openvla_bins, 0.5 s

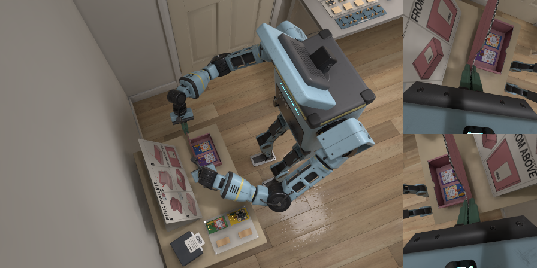R -80 -14 1578, 19 78 59, -96 28 -6, 1. L -4 174 1495, -15 -7 99, 90 -41 11, 1. Base. Camera 1576, -5 -38 -92

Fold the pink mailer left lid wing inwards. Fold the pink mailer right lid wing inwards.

135 127 128 132 155 193 6 134 123 129 124 100 62 6 128 128 128
